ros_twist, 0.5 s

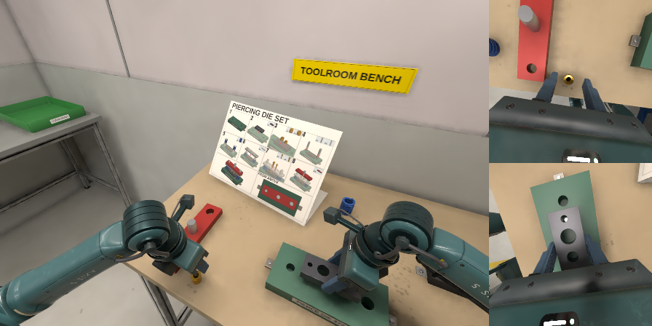R 398 -110 923, 9 31 -95, 97 -26 0, 52. L 362 193 923, 31 -10 -95, -30 -95 1, 47. Base. Camera 116 19 1388, 80 18 -57, 22 -98 0

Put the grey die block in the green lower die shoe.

right_twist: {linear: {x: 0.003, y: 0.001, z: -0.008}, angular: {x: 0.01, y: 0.01, z: -0.02}}
right_gripper: {position: 0.042}
left_twist: {linear: {x: 0.000, y: 0.000, z: 0.000}, angular: {x: 0.00, y: 0.00, z: 0.00}}
left_gripper: {position: 0.047}
cmd_vel: {linear: {x: 0.000, y: 0.000}, angular: {z: 0.000}}
